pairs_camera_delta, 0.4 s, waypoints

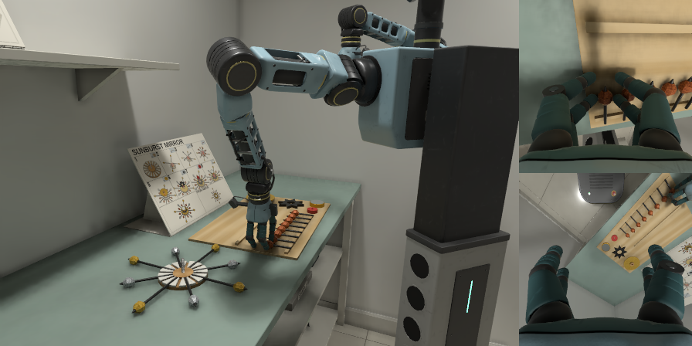R 283 -261 1167, -1 97 24, -93 8 -35, 112, tips 19 -66 131, 19 66 131, -19 66 131, -19 -66 131. L 9 193 1041, 7 91 42, 36 -42 84, 24, tips 19 20 131, 19 -20 131, -19 -20 131, -19 20 131. Base. Camera 464, 1 -97 -24

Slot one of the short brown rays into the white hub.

R: position x=+0 y=+0 z=+0 rotation rx=+0.0 ry=+0.0 rz=+0.1 middle middle_x=+0 middle_y=+0 middle_z=+0 ring ring_x=+0 ring_y=+0 ring_z=+0 | L: position x=+0 y=+3 z=+2 rotation rx=+0.0 ry=-0.1 rz=+0.1 grip=-13 thumb thumb_x=+0 thumb_y=-6 thumb_z=-1 index index_x=+0 index_y=+7 index_z=-1 middle middle_x=+0 middle_y=+5 middle_z=+0 ring ring_x=+0 ring_y=-6 ring_z=-1 | base forward=+0 left=+0 turn_left=+0.0
